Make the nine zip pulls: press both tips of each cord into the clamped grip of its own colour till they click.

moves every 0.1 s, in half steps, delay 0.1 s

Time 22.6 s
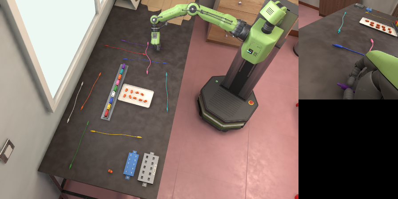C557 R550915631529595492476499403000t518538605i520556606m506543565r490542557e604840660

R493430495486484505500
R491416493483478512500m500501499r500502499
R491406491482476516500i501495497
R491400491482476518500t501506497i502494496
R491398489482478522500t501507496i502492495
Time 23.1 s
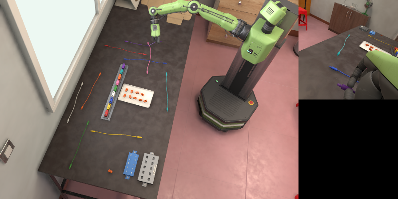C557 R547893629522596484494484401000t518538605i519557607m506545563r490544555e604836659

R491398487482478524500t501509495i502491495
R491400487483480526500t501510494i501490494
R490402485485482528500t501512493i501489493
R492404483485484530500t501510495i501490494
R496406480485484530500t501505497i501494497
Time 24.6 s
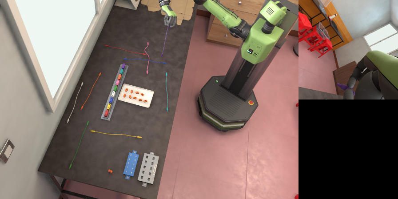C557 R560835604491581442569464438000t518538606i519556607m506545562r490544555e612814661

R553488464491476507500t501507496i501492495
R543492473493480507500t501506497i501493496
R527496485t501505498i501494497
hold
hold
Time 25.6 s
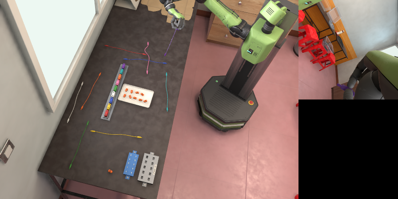C557 R571833597496577436581465453000t518538606i519556607m506545562r490544555e614813665

B519500505
B533500508
R495504492 B545500512
B555501514
B560501516
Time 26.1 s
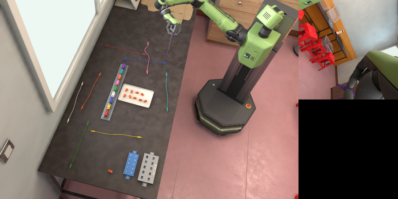C557 R562832580498577436582465455000t518538606i519556607m506545562r490544555e605813652

B560501515
B556501513
B549501512
B538500509
B525500505
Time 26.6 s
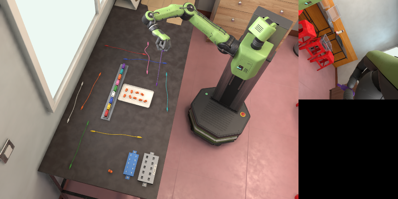C557 R545833547502577436584465460000t518538606i519556607m506545562r490544555e585813621

B511500503
hold
hold
hold
hold
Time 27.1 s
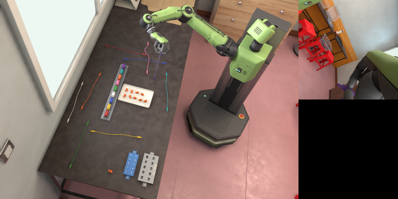C557 R544832543502577436585465461000t518538606i519556607m506545562r490544555e581813614

hold
hold
hold
hold
hold
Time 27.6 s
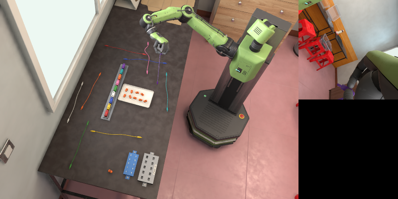C557 R543833543502577436585465460000t518538606i519556607m506545562r490544555e581813614

hold
hold
hold
hold
hold
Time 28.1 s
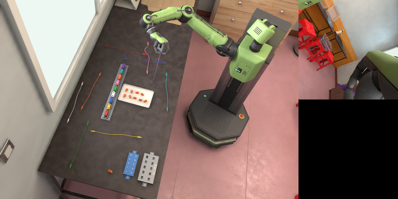C557 R543833543502577436585465460000t518538606i519556607m506545562r490544555e581813614

hold
hold
hold
hold
hold
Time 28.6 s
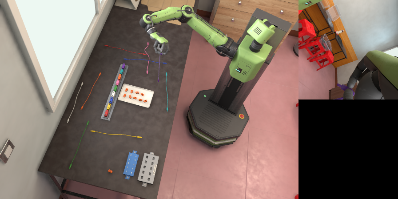C557 R543833543502577436585465460000t518538606i519556607m506545562r490544555e581813614

hold
hold
hold
hold
hold
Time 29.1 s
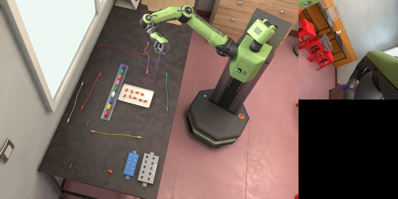C557 R543833543502577436585465460000t518538606i519556607m506545562r490544555e581813614

hold
hold
hold
hold
hold
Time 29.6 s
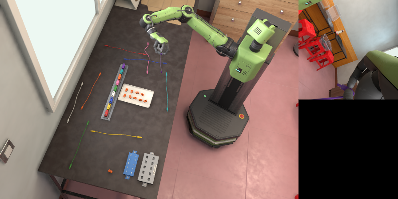C557 R543833543502577436585465460000t518538606i519556607m506545562r490544555e581813614

Rt500505498i501494496
hold
hold
hold
hold
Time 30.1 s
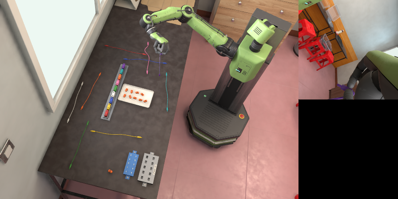C557 R543833543502577436585465460000t518538606i519556607m506545562r490544555e581813614

hold
hold
hold
hold
hold
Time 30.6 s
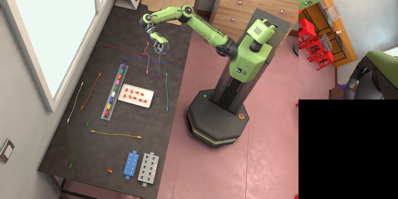C557 R543833543502577436585465460000t518538606i519556607m506545562r490544555e581813614

hold
hold
hold
hold
hold
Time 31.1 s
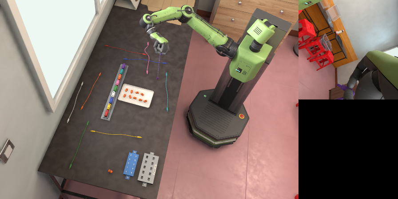C557 R543833543502577436585465460000t518538606i519556607m506545562r490544555e581813614

hold
hold
hold
hold
hold
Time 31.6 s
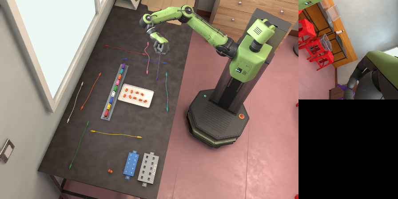C557 R543833543502577436585465460000t518538606i519556607m506545562r490544555e581813614

hold
hold
hold
hold
hold
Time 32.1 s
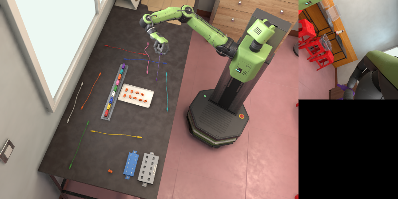C557 R543833543502577436585465460000t518538606i519556607m506545562r490544555e581813614

hold
hold
hold
hold
hold
